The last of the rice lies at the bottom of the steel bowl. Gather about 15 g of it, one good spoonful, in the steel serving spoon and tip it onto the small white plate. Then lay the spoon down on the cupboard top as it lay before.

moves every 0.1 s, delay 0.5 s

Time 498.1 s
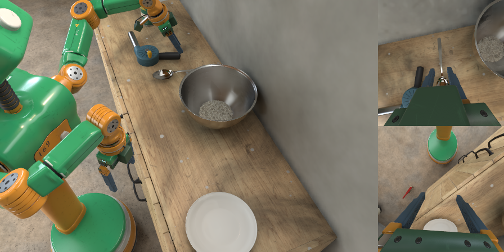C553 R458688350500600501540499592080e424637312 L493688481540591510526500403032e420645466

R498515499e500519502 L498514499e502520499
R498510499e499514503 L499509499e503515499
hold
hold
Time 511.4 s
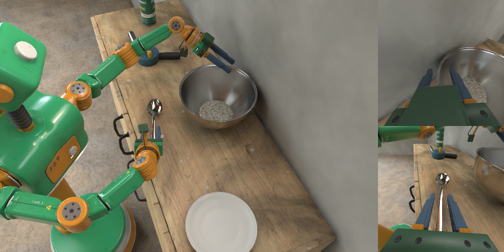C553 R471709406496545589600500504032e433683320 L540689457581550469470489405044e446677460

hold
hold
hold
L499501498500500500500
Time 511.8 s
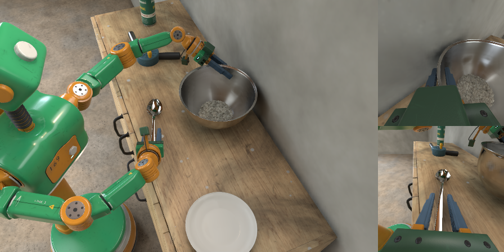C553 R471713408496545589600500505032e433686322 L540696457581549469470489405018e444678461

hold
hold
L499501498
hold
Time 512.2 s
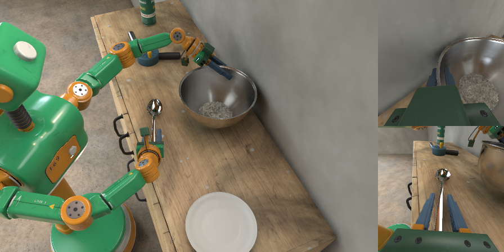C553 R472714407496545589600500505032e433686323 L540697457581549469470489405017e444678461

hold
R498500500500500499500
R499501501500501496500
R499503503500501492500
R499504503500501492500
R499504501500501495500
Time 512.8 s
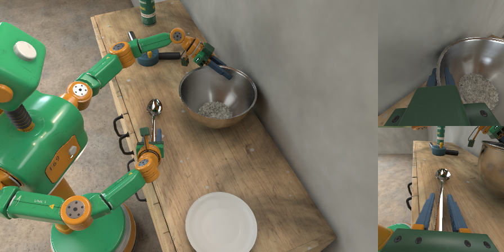C553 R471714407496545589600500505032e433686323 L540697457581549469470489405017e444678461

R499505500
R499506499
R499506499
R499500499 L499500499
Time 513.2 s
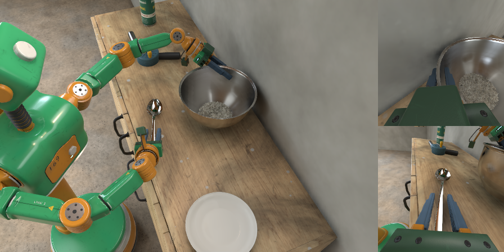C553 R471715409501545589600491504032e433687321 L540697457581549469470489405017e444678461

hold
hold
hold
hold
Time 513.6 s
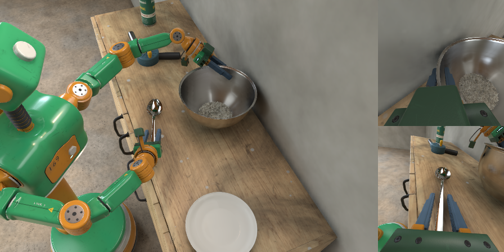C553 R471716409502544590599490503031e433688320 L540696457582549469470490405017e444678461

hold
R499499499500500500491
R499498499500500500485
hold
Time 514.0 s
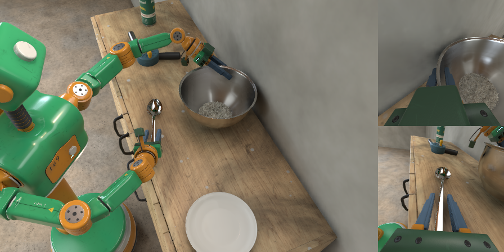C553 R471716409502545589599490503031e433687320 L540697457581549469470489405017e444678461

R498499500
hold
hold
hold
R499500499500500500496
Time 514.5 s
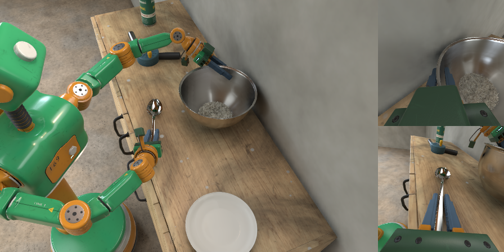C553 R472716409502545589599490503016e433687320 L540697457581549469470490405017e444678461

hold
R498499500500500500497
hold
R499500500500500500497
R499500499
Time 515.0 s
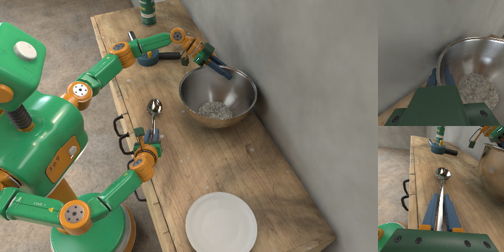C553 R471715409502545589599490503015e433687320 L540697457581549469470489405017e444678461

hold
hold
R499493498501500501500 L497492496505500497500
R499486497502500502500 L494483492510499495500
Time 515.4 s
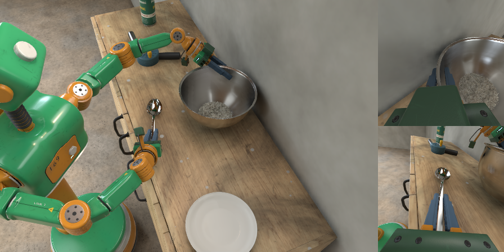C553 R471715409502545589599490503012e433687320 L540697457581549469470490405017e444678461

R498480496502500503500 L492477488513500493500
R498477494503500503500 L490475485514501493500
R498474489503501504500 L490476485515501493500
R498471483503503504500 L491477484515501492500
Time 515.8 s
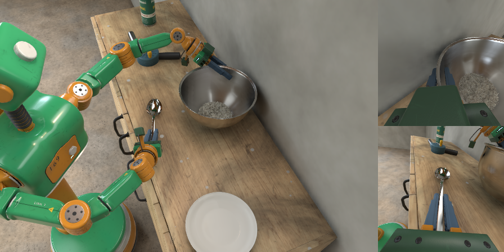C553 R472715409501545589600491503011e433686320 L540696456582549471470493405017e443677462

R497469475504505503500 L490478482514502492500
R497467468504507502500 L489479481514502493500
R496468463504508502500 L489480479514501493500
R495471461504509501500 L488481478514501492500
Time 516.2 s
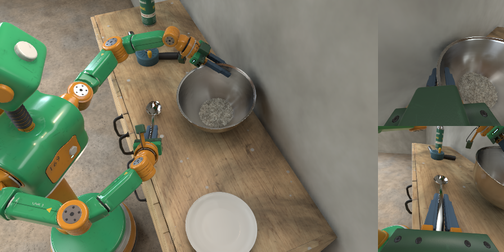C553 R472705406500542591600496502012e433683318 L537687452587547484472518406017e437674464

R495476460504509500500 L487483476515501492500
R496481461504508499500 L487484475515501492500
R498489463504508499500 L487484474515501492500
R502495467503508498500 L487485474514502492500
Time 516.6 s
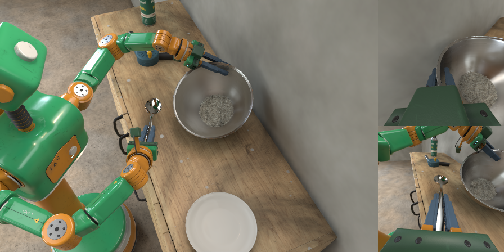C553 R471691393507538592600500492011e428677305 L533678444591541494475543413017e435672465

R511502476500507495500 L487486476512502493500
R520508485497506491500 L488487479511501494500
R530514495494505488500 L490488482509500495500
R537518502492505486500 L492490484507500496500
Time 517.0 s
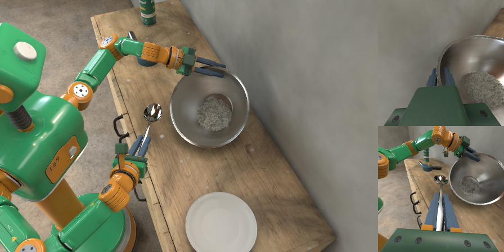C553 R470683376520533592598500479011e418676291 L528671434595530503481565427017e438673464

R540519505491505485500e519501520 L494492488505501496500
R539518506491504486500 L495495491503501497500
R537516506490504486500 L496497495
R535516506491503487500
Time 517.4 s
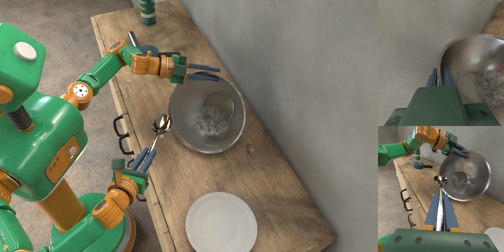C553 R479686369532533589595487471011e417678290 L524666425597521507487579440016e445678460

R531514505492503488500
R525511504494503491500
R514506502496502494500 L498498499
hold
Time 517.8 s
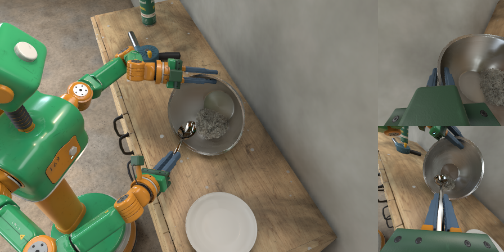C553 R496694372544536582588465469011e425679299 L522664421598518508489583445016e449680458

L498498499500500499500
hold
hold
hold
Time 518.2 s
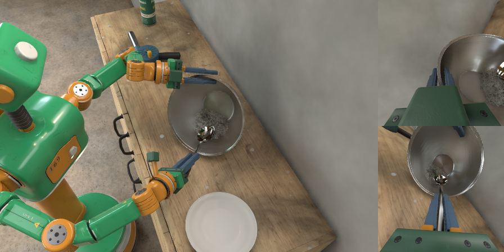C553 R508699374551537578582451470011e429681308 L523664421598518508489583445016e449680458

hold
L497497499
hold
L497498499
hold
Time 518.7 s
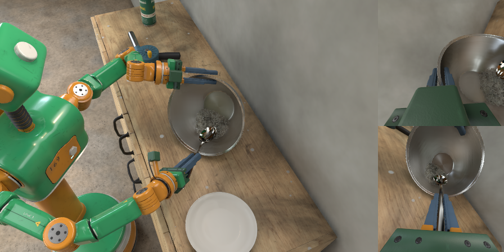C553 R508699374551537577581451470011e429681308 L523664421598517508490583445016e449680458

hold
R503503501499502495496 L498498500
R507507503497503490500
R509511505495503488500
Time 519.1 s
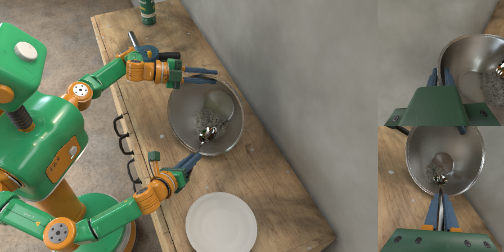C553 R508699374552537577581451470011e429681308 L522664421598517508490583445016e449680458

R508513506495503489497
R501514507497502493500
R497508505
R496502501
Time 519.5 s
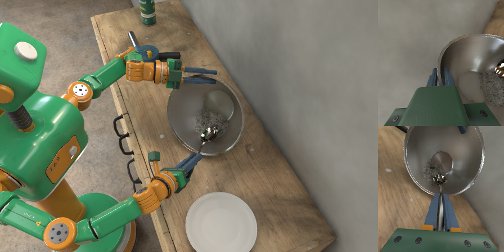C553 R510701375556535575577444469007e429683308 L522664421598517508490583445016e449679458

R497499499
hold
hold
hold
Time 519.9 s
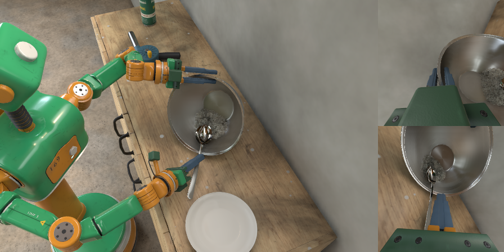C553 R512706378562532572570435469000e430686310 L522664421598517508490583445016e449679458

hold
hold
hold
hold
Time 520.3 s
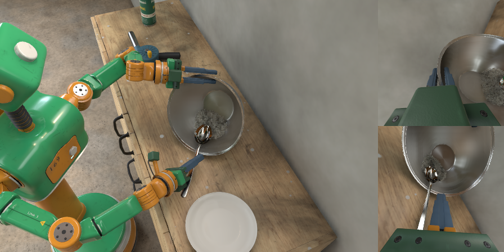C553 R512706377562532572570435469000e430686309 L522664421598517508490583445016e449679458

R496500500502501504500
R495500499504501508509
R494500499505501510500
R494500500504502509511
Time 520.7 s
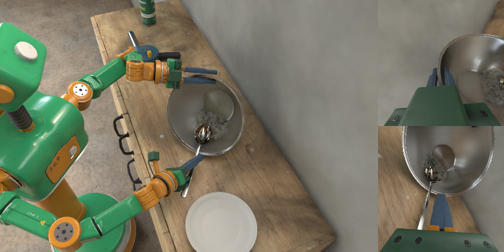C553 R512706377562532572570435469000e430686309 L522664421598517508490583445016e449679458

R495500500503502508500
R495499499503501507511
R495499499504501507500
R495500499504501507500
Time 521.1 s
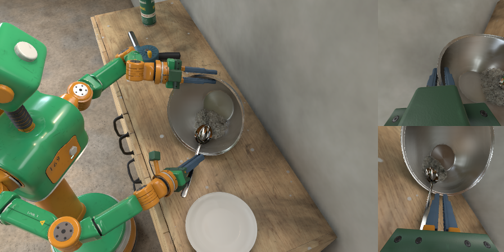C553 R511706377559535573575444466008e430685309 L522664421598517508490583445016e449679458

R495500500504501509500
R494500500505502512500
R493502500506502514500
R492504499507502514503
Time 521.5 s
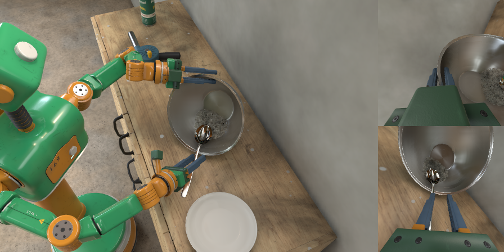C553 R510707377556538573581455462030e430683309 L522664421598517508490583445016e449679458

R492505499507502515500
R493506500506503514500
R495508500505502512500
R496510500504501509500
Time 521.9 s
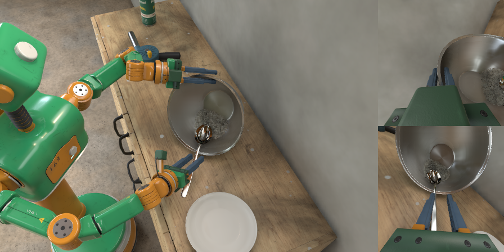C553 R508707377551542575586472457030e431682311 L522664421598517508490583445016e449679458

R496510500503501505500
R496510500
R494506500
R491502501500501500500
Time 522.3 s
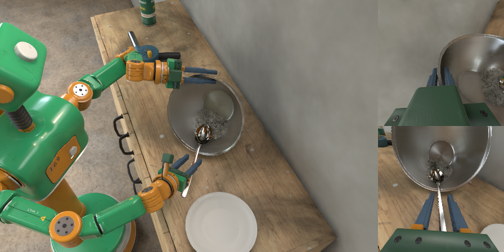C553 R506710377544545577588494453033e431683312 L522664421598517508490583445016e449679458

R489499502
R489499503500501500500
R489499503500502500500
R489499502
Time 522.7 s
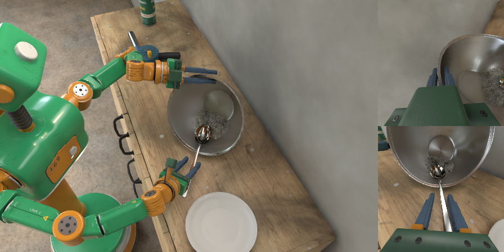C553 R505714378543545578588500452033e431685312 L522664421598517508490583445016e449679458

R492500501500501500500
R497500500
R503499498
R506499497
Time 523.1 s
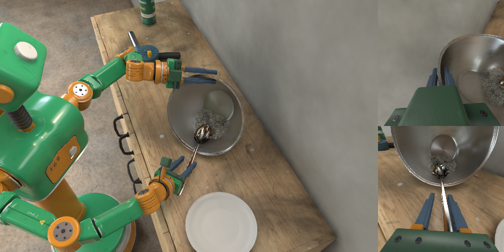C553 R501714379545545577586500450033e429684308 L522664421598517508490583445016e449679458

R504499498
hold
hold
hold
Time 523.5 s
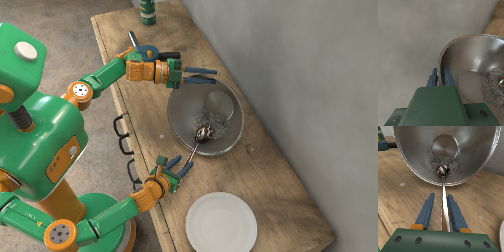C553 R501714379545545577586500449033e429683307 L522664421598517508490583445016e449679458

hold
hold
R498499499
hold
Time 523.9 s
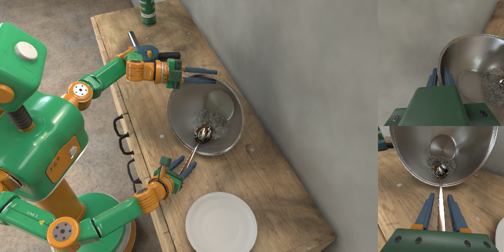C553 R502714379545545577586500449033e429684308 L522664421598517508490583445016e449679458

hold
hold
R498501501500496498493
R499502503500493497485
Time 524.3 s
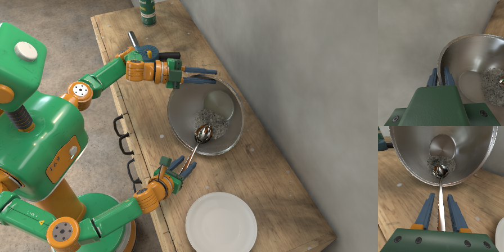C553 R502714378545545577586500449033e429684308 L522664421598517508490583445016e449679458

R499501503500494498500
hold
hold
hold
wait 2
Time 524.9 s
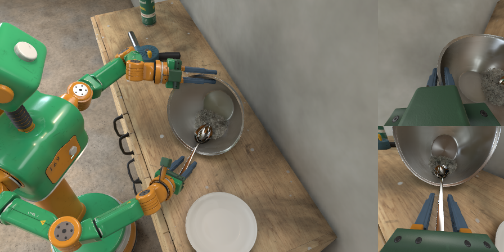C553 R503715379542544579589498454033e430686311 L522664421598517508490583445016e449679458

hold
R498499500500500499496
hold
R497500499500500500496
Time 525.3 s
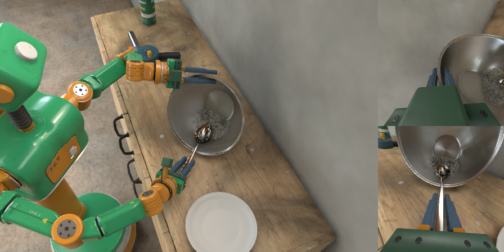C553 R503715379541544580590498456018e430686312 L522664421598517508490583445016e449679458

hold
R498499499500500500497
hold
R498500500
hold
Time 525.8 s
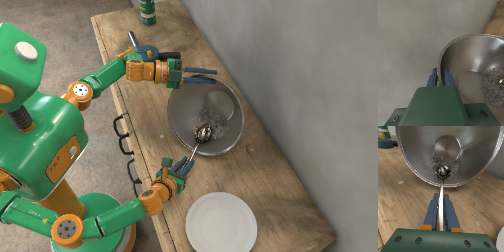C553 R503715379541544580590497456012e430686311 L522664421598517508490583445016e449679458

hold
hold
hold
hold
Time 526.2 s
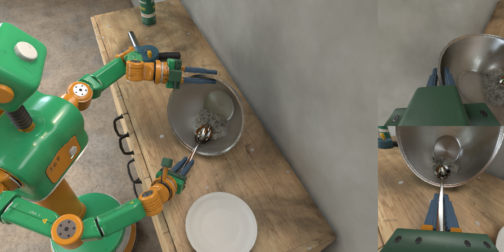C553 R503715379541544580590497456012e430686312 L522664421598517508490583445016e449680458

R498492499
R498484498500501500500
R499478497
R499476497500501499500
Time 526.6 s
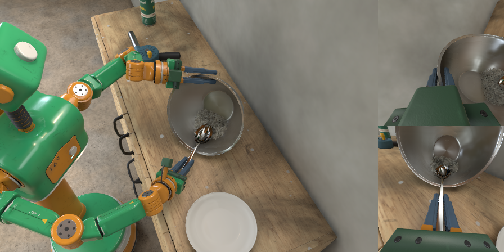C553 R503715379541544580590497456012e430686312 L522664421598517508490583445016e449679458

R499478498
R498482498
R498489499501501500500
hold
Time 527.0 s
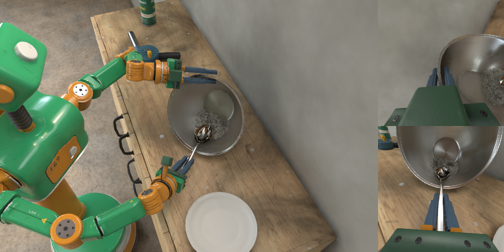C553 R503711379541545579589498455012e430683311 L522664421598517508490583445016e449679458

hold
hold
R501499498498499494496
R503499497495498489500
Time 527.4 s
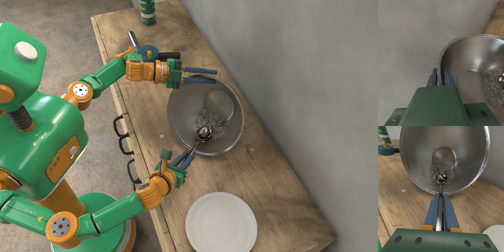C553 R503703378542545579589497454012e430679310 L522664421598517508490583445016e449679458

R505500497494497486500
R505500497493497485500
R506499497492497483500
R506499497492497483500
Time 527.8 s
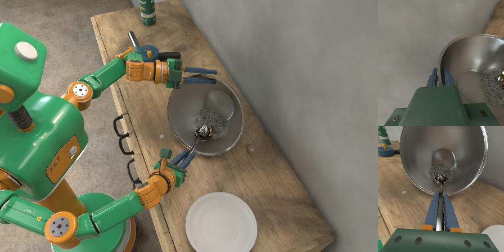C553 R503702378543544579589496454012e430679310 L522664421598517508490583445016e449679458

R506499497492497483500
R506499497492497483500
R506500498492497484500
R506503499492497485500
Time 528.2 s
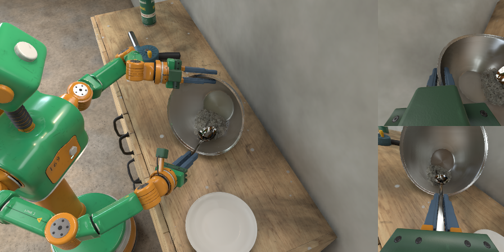C553 R506703377549542576587473459012e430680309 L522664421598517508490583445016e449679458

R503507502494498489500
R499511505497499493500
R490511508499500498500
R481509511501501502500
